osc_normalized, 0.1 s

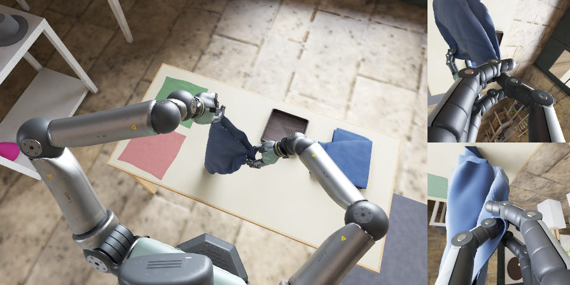R 563 -33 337, -23 60 -77, -90 -42 -6, 0, tips 0 0 143, 23 -8 141, 0 16 150, -23 -8 141. L 572 116 645, 51 -17 -84, 86 19 48, 0, tips 0 5 141, 23 12 141, 0 -8 150, -23 12 141. Base. Camera 174 -69 1443, 34 17 -93, 38 -93 -3

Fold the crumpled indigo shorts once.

[0.032, -0.039, 0.025, -0.023, -0.026, -0.023, 1.00, 0.000, -0.005, 0.007, 0.000, 0.000, 0.000, 0.000, 0.000, 0.000, 0.000, 0.000, 0.000, 0.032, 0.009, -0.015, -0.060, 0.018, 0.098, 1.00, 0.000, 0.000, 0.000, 0.000, 0.000, 0.000, 0.000, 0.000, 0.000, 0.000, 0.000, 0.000, 0.000, 0.000, 0.000]
